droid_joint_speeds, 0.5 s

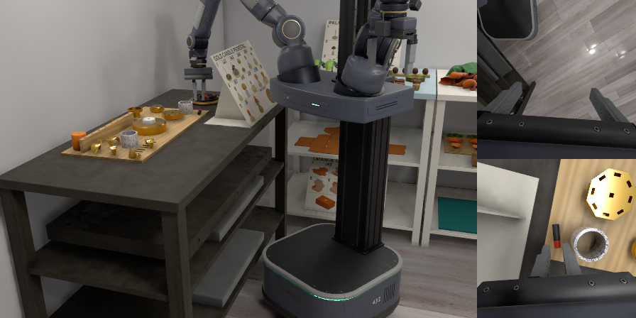R joints 30 34 -38 109 38 36 37, 283 -489 73, 13 17 -98, 78 -63 0, 20. L joints 25 -3 -5 102 -18 71 -31, 311 439 328, 0 0 -100, 9 100 0, 110. Torso joints 584. Base. Camera 1411 1241 581, -57 -74 -35, -79 61 -3

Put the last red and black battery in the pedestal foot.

[0.06, 0.06, 0.06, -0.02, 0.06, -0.05, -0.05, 0.82, 0.00, 0.00, 0.00, 0.00, 0.00, 0.00, 0.00, 0.00, 0.000, 0.000, 0.000, 0.000]
